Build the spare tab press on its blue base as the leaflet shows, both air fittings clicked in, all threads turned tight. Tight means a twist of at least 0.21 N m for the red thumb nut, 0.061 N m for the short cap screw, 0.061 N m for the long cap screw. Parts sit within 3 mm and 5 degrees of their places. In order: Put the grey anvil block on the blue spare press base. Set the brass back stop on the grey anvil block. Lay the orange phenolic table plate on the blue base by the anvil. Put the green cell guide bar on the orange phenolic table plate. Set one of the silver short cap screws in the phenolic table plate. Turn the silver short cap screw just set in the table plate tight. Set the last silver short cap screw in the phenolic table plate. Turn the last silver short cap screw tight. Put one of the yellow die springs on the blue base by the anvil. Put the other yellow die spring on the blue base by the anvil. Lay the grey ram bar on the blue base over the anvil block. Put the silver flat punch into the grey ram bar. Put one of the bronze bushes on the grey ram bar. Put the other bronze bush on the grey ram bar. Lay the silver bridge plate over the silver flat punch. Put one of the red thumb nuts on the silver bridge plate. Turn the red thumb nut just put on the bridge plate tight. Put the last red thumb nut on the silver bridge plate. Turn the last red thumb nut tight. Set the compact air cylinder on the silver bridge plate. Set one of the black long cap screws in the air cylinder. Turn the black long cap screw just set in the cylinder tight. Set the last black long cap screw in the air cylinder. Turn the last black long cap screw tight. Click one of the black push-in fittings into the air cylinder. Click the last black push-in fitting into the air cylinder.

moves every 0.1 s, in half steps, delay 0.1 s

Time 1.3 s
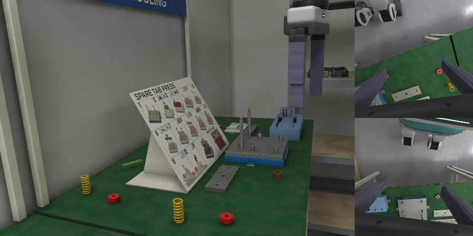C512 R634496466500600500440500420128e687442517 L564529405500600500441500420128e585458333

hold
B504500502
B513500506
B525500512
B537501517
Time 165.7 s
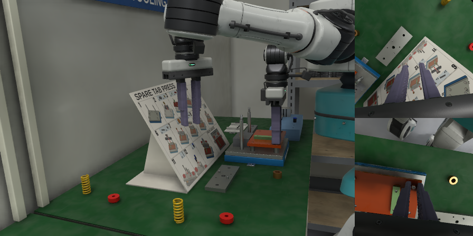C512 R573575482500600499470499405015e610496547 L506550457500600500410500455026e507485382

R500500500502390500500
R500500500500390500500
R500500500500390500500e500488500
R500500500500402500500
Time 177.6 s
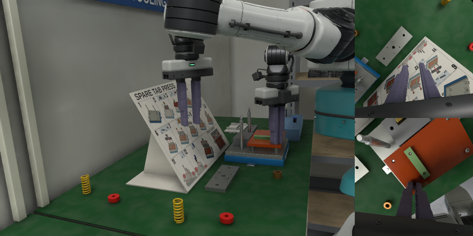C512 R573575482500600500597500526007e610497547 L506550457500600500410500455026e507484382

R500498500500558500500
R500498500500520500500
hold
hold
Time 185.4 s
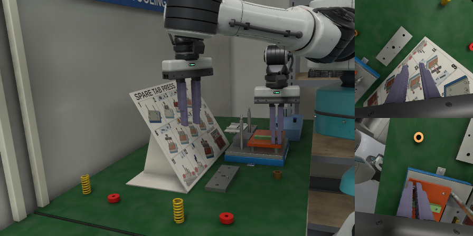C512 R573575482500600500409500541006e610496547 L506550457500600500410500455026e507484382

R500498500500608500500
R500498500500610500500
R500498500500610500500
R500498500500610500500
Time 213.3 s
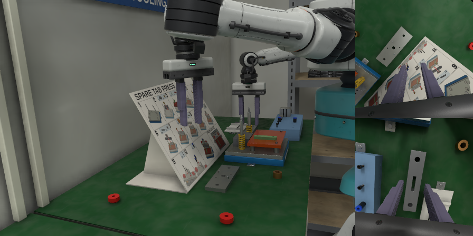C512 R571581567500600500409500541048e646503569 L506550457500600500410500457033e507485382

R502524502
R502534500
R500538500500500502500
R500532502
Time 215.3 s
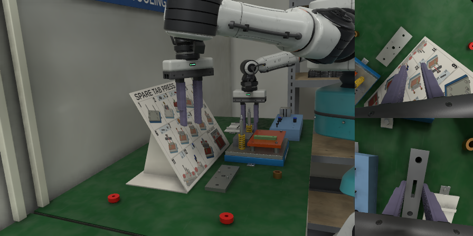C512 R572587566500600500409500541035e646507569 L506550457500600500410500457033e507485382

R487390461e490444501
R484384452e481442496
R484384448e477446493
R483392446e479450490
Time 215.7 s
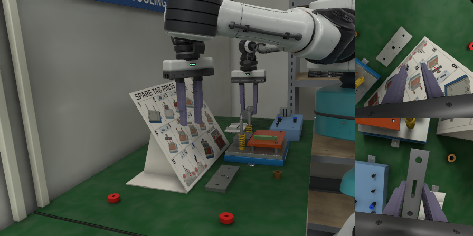C512 R569565558500600500409500541035e644497569 L506550457500600500410500457033e507485382

R480412434e468458486
R476438418e459466481
R470464401e447476474
R467484389e440486469
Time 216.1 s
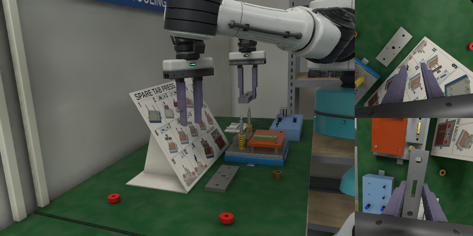C512 R564548542500600500409500541035e637488566 L506550457500600500410500457033e507485382

R466494383e433492462
R466496387e434490457
R472500405
R479508428
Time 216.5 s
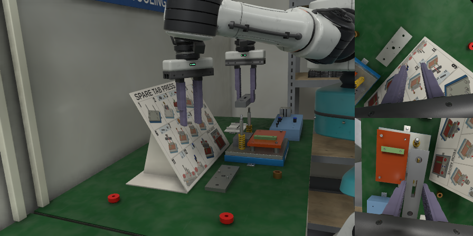C512 R557548517500600501409500541035e623485557 L506550457500600500410500457033e507485382

R487512457498500500500 L500500500
R494508483
R500502496
hold
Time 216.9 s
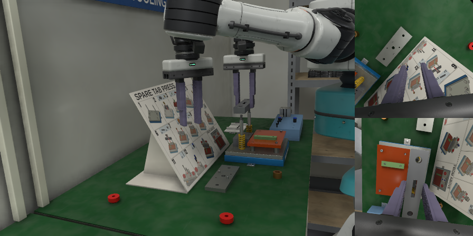C512 R555551509500600500409500541035e616486552 L506550457500600500410500457033e507485382

hold
hold
R500498502
R502502504
R502510504
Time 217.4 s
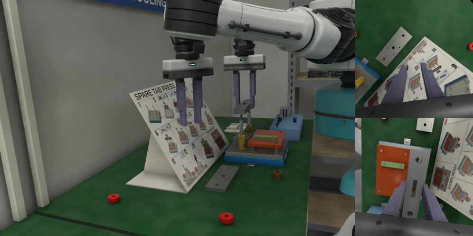C512 R555552509500600500409500541035e616486553 L506550457500600500410500457033e507485382

R502516500
R502514500
R500506500
hold
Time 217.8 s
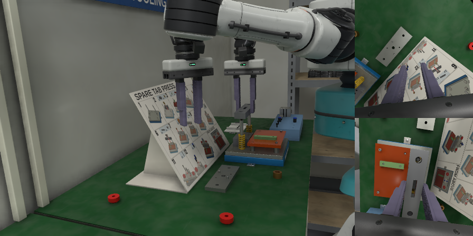C512 R555555510500600500409500541035e616488553 L506550457500600500410500457033e507485382

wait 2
R502496498
R502500498502498500500
R502502498
R502502498500500500500
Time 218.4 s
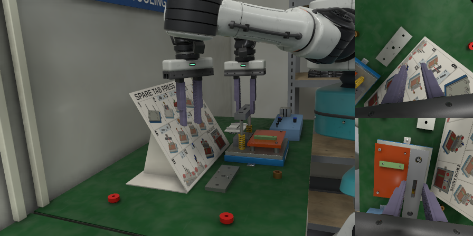C512 R555556510500600500409500541035e616489553 L506550457500600500410500457033e507485382

R500502498
R500504500
hold
hold
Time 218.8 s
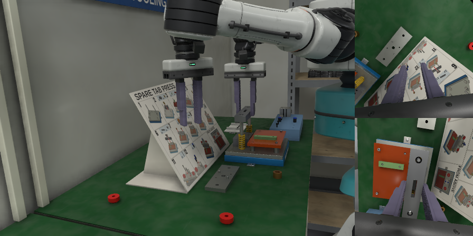C512 R555558510500600500409500541035e616490553 L506550457500600500410500457033e507485382

hold
R500510500
R500524500
R502536500
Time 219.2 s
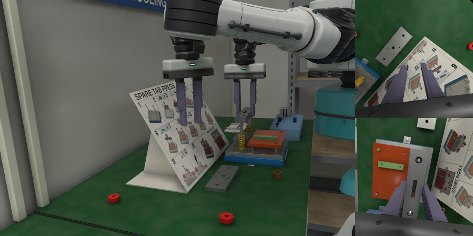C512 R555559509500600500409500541035e616490553 L506550457500600500410500457033e507485382

R500538500
R500530498
R500516500
R502504500
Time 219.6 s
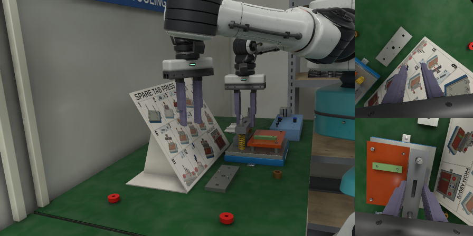C512 R555568509500600500409500541035e616495553 L506550457500600500410500457033e507485382

hold
hold
R500500500500500500510
hold
hold
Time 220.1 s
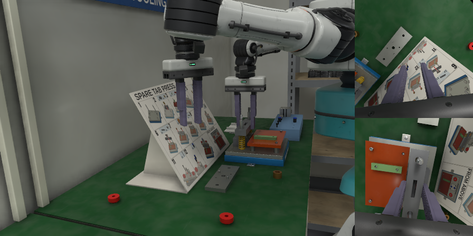C512 R555569510500600500409500541035e616495553 L506550457500600500410500457033e507485382

hold
R500498500
R500486500
R500472500
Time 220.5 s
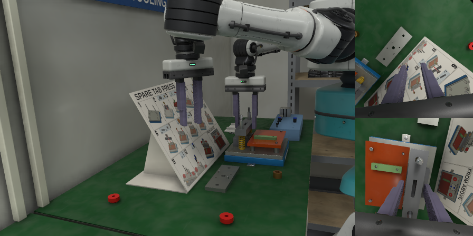C512 R555569510500600500409500541045e616495553 L506550457500600500410500457033e507485382

R502466500
R502468500
R500480500
hold
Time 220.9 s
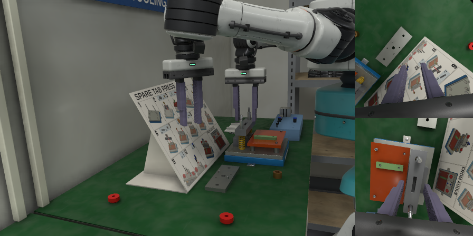C512 R555562509500600500409499541045e616492553 L506550457500600500410500457033e507485382

R500500500
hold
R502498502500500500484
R505486507
R512470515
R526454533
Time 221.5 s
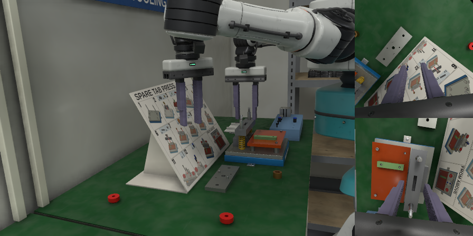C512 R556560510500600500409500541039e617491554 L506550457500600500410500457033e507485382

R541448554
R555464574
R565488585500500498500
R569512592
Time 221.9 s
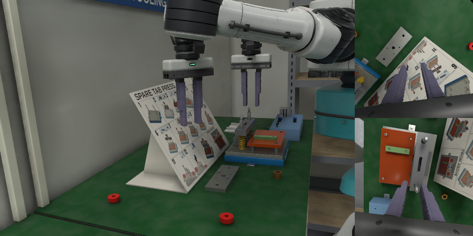C512 R564551521499600500409499541029e628487561 L506550457500600500410500457033e507485382

R571526592
R571534592
R569538592
R569540592e592514515
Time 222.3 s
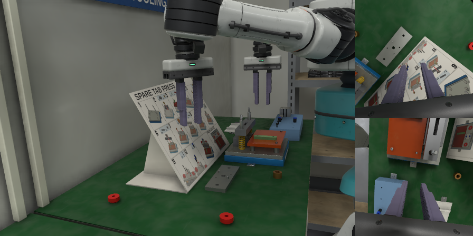C512 R579555541500600500409500541029e649491570 L506550457500600500410500457033e507485382

R569538592
R569536592
R569538590
R567538589
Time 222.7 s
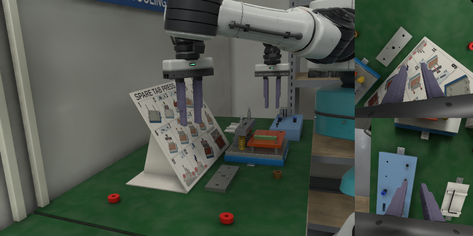C512 R595564562500600500409500541029e669495572 L506550457500600500410500457033e507485382

R562534581
R548524561
R531516539
R514508518
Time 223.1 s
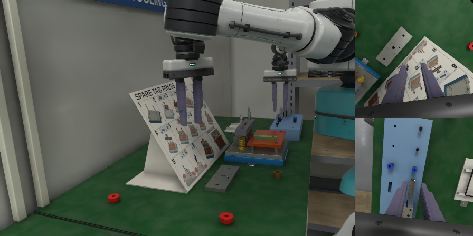C512 R608571579500600500409500541029e682498571 L506550457500600500410500457033e507485382

hold
hold
R498500500
hold
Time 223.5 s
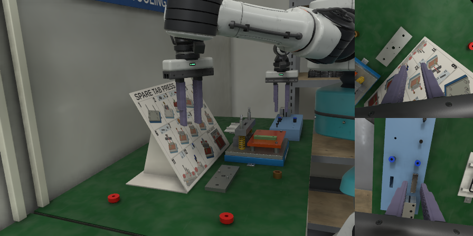C512 R609572581500600500409500541029e683498570 L506550457500600500410500457033e507485382

hold
R500508500
R498518500
R498526500
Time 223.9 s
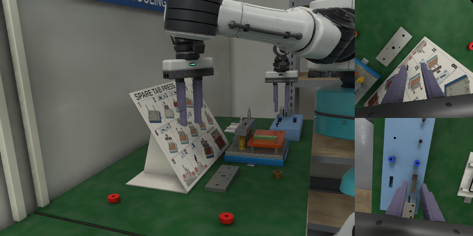C512 R609573581500600500409500541029e683499570 L506550457500600500410500457033e507485382

R500530500
R500524500
R500516500
R500508500
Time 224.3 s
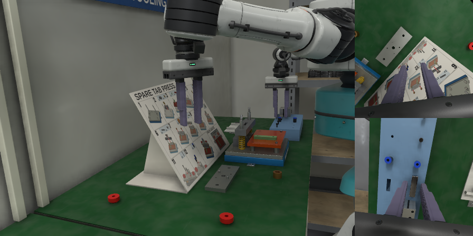C512 R609579581500600500409500541029e682501570 L506550457500600500410500457033e507485382

hold
hold
R500500500500500500470
hold
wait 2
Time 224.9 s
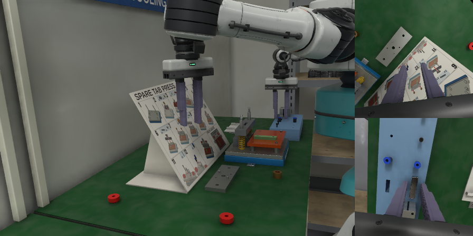C512 R609580581500600500409500541029e682501570 L506550457500600500410500457033e507485382

hold
hold
R500498500
R500488500
R500474500
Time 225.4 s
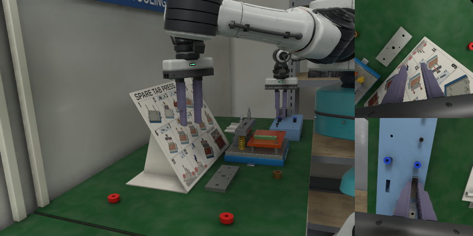C512 R609579581500600500409500541013e682501570 L506550457500600500410500457033e507485382

R500454500
R498436496e502472502
R488430483e494466501
R476436467e480476504
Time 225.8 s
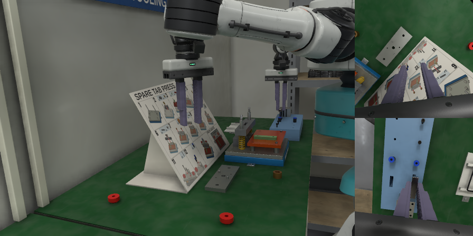C512 R609568581500600500409500541013e683497570 L506550457500600500410500457033e507485382

R457446445e464484506
R443454426e442478507
R436460417
R433462413
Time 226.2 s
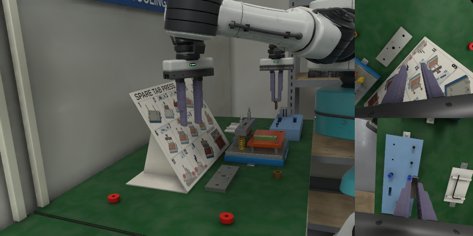C512 R599557567500600501409500541013e675492572 L506550457500600500410500457033e507485382

R433464411
R433464411
R435464413
R433462413
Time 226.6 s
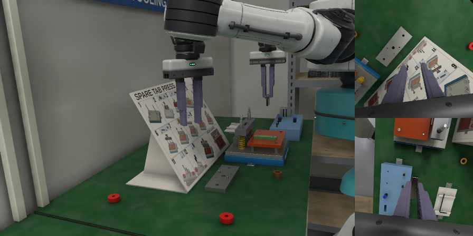C512 R584549548501600500409501541013e657488571 L506550457500600500410500457033e507485382

R433464411e412470472
R433470411e411470464
R433478411
R433488411
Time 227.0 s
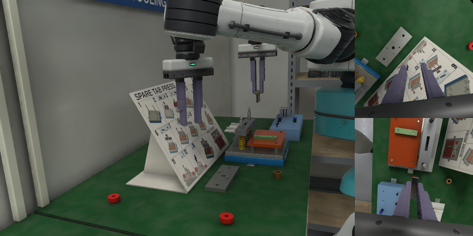C512 R570542529501600500409501541013e637482565 L506550457500600500410500457033e507485382

R438510419
R448534432
R464554452
R476562471
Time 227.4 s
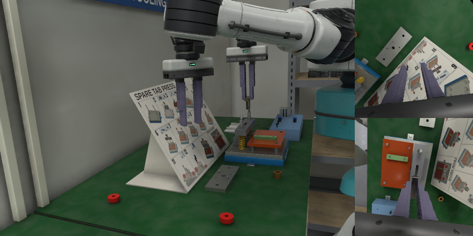C512 R557546512501600500409501541013e620482555 L506550457500600500410500457033e507485382

R488548485
R496526497
R500510500
hold
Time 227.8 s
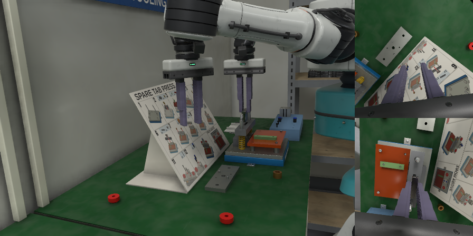C512 R555555509500600500409500541013e616487552 L506550457500600500410500457033e507485382

hold
R500500500
R502502500
R502506502
R500508502
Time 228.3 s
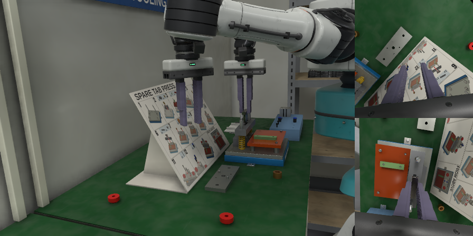C512 R555555509500600500409500541013e616487552 L506550457500600500410500457033e507485382

R500510500
R500510500
R500510500
R500500500
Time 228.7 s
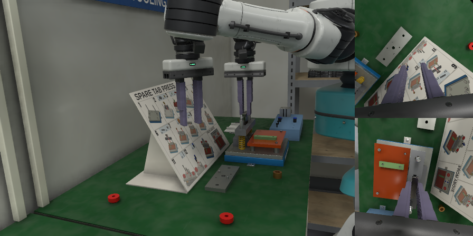C512 R555557509500600500409500541013e616488553 L506550457500600500410500457033e507485382

hold
hold
hold
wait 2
R500500500498500498500
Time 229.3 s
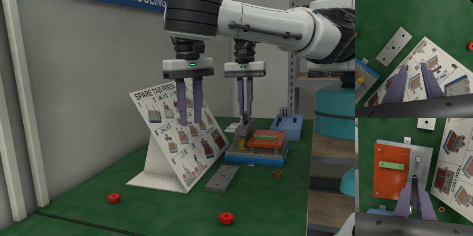C512 R555557509500600500409500541013e616488553 L506550457500600500410500457033e507485382

hold
R500502498498500498500
hold
hold
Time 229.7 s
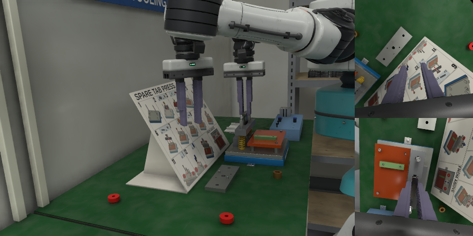C512 R555557509501600499409502541013e616488553 L506550457500600500410500457033e507485382

R500504498
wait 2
R500506498
R500510498
R500514498
R500518498
R500500500
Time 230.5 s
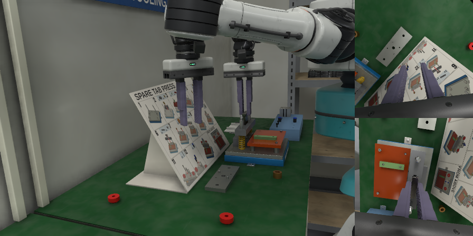C512 R555557509502600500409501541013e616488552 L506550457500600500410500457033e507485382

hold
hold
hold
hold
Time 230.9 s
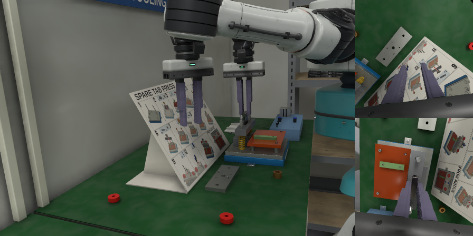C512 R555557509502600499409502541013e616489553 L506550457500600500410500457033e507485382

hold
R500500498
R500502498500500498500
hold
hold
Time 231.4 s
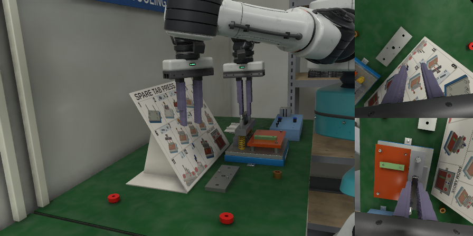C512 R555557509502600499409503541013e616489552 L506550457500600500410500457033e507485382

hold
R500500498
hold
hold
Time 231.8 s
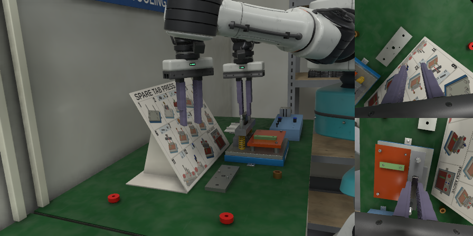C512 R555557509502600499409503541013e615489552 L506550457500600500410500457033e507485382

hold
R502502500
R502506500
R500510500
R500512498
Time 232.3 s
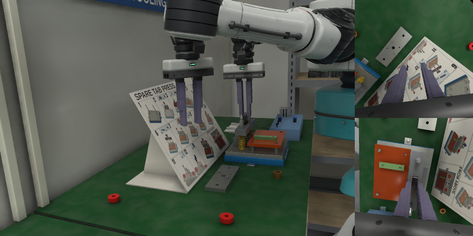C512 R555558509502600499409502541013e615489552 L506550457500600500410500457033e507485382

R500512498
R502510498
R502510498
R500512500
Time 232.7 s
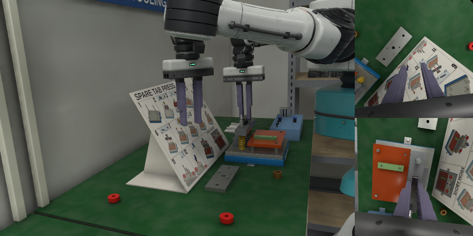C512 R555561509502600499409502541013e615490552 L506550457500600500410500457033e507485382

R500512500
R500510498
R500510498
R500510498
